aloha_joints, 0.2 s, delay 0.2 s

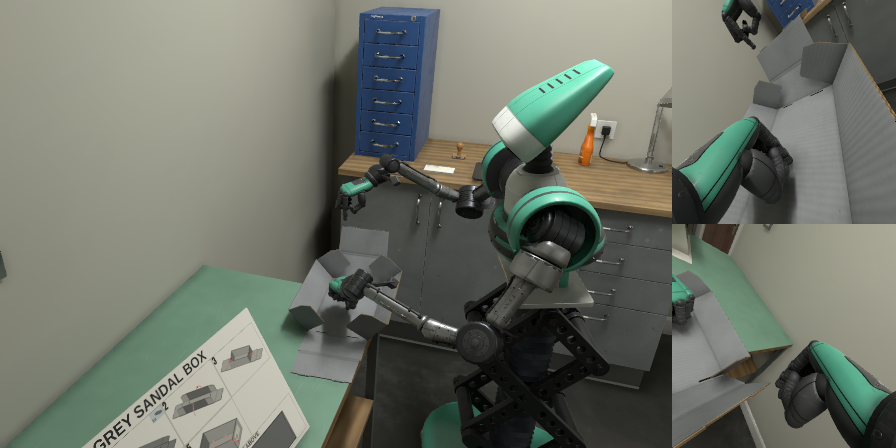R joints 19 44 1 115 56 -68 -5, 528 -274 172, 24 11 -97, 88 40 26, 0, tips 21 44 81, 17 48 124, 6 43 74, -10 40 66, -22 39 60. L joints 32 21 -34 90 66 -62 -46, 502 4 15, 8 -22 -97, -30 92 -24, 0, tips 21 -44 80, 17 -47 124, 7 -43 75, -10 -41 66, -22 -39 60. Torso joints 263. Base. Camera 439 1374 926, 7 -90 -43, -100 -8 2
[0.565, 0.365, -0.600, 1.563, 1.145, -1.076, -0.801, 0.00, 0.021, -0.044, 0.080, 0.017, -0.047, 0.124, 0.007, -0.043, 0.075, -0.010, -0.041, 0.066, -0.022, -0.039, 0.060, 0.324, 0.764, 0.016, 2.002, 0.977, -1.194, -0.091, 0.00, 0.021, 0.044, 0.081, 0.017, 0.048, 0.124, 0.006, 0.043, 0.074, -0.010, 0.040, 0.066, -0.022, 0.039, 0.060, 0.263, 0.000, 0.000, 0.000]

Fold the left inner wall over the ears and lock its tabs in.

[0.565, 0.356, -0.609, 1.534, 1.137, -1.068, -0.812, 0.00, 0.021, -0.044, 0.081, 0.014, -0.061, 0.128, 0.007, -0.043, 0.075, -0.009, -0.040, 0.067, -0.022, -0.039, 0.060, 0.757, 0.582, -0.358, 1.820, 0.631, -1.483, 0.299, 0.00, 0.021, 0.044, 0.081, 0.017, 0.048, 0.125, 0.006, 0.043, 0.075, -0.010, 0.040, 0.066, -0.022, 0.039, 0.060, 0.262, 0.000, 0.000, 0.000]
